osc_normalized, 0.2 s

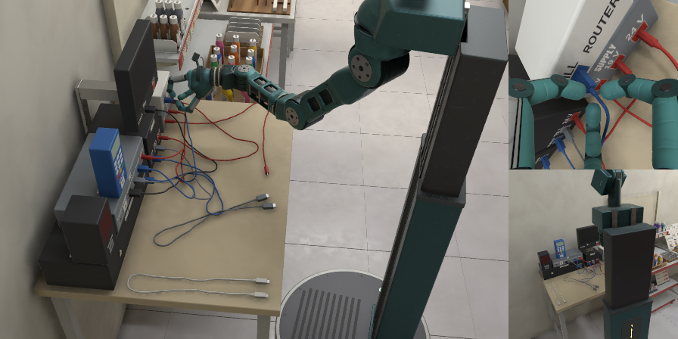R 679 -244 95, 74 11 -67, -66 -13 -74, 20, tips 0 -18 137, 16 9 137, -16 9 137. Base. Camera 69 1140 1220, 18 -70 -69, -97 -26 1

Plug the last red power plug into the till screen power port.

[-0.022, -0.001, 0.028, 0.000, 0.000, 0.000, 0.73, 0.000, 0.000, 0.000, 0.000, 0.000, 0.000, 0.000, 0.000, 0.000, 0.000, 0.000, 0.000]
